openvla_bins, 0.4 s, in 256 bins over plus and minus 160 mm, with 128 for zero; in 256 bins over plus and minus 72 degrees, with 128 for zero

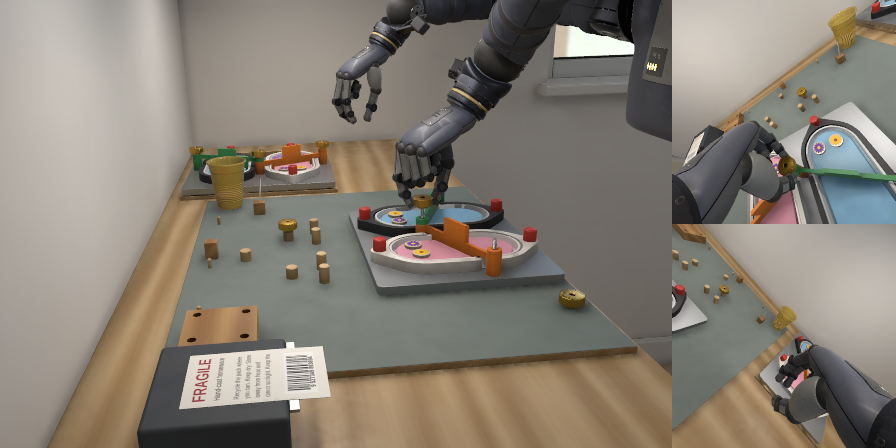R 46 -214 1248, 2 94 33, -93 14 -33, 18, tips 15 31 124, 23 64 125, 6 63 125, -10 41 66, -21 39 60. L 125 -38 917, 3 94 33, 97 -10 21, 12, tips 15 -28 124, 15 -65 125, 6 -45 63, -10 -43 56, -22 -42 51. Base. Camera 360, -3 -94 -33

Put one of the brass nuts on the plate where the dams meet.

128 128 128 128 128 128 47 128 128 128 128 128 128 128 128 128 128 128 128 128 128 128 129 132 129 128 128 128 0 128 128 128 128 128 128 128 128 128 128 128 128 128 128 128 128 128 128
